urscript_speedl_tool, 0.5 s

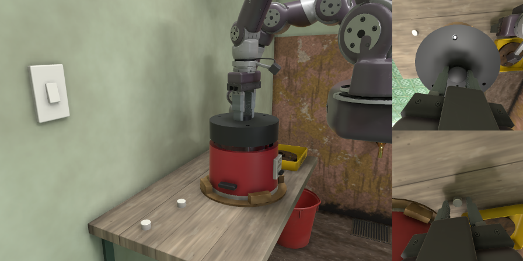R 144 374 1051, 1 100 -1, 51 0 86, 41. L 132 178 848, 0 100 1, 70 0 71, 43. Base. Camera 402, -1 25 97, 100 3 0

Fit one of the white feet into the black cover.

speedl(in_tool([-0.001, 0.000, 0.021, 0.00, 0.00, 0.00]), a=5) # right
rq_move(143) # right
speedl(in_tool([0.000, 0.000, 0.013, 0.00, 0.00, 0.00]), a=5) # left
rq_move(167) # left
set_base([0.000, 0.000, 0.000])
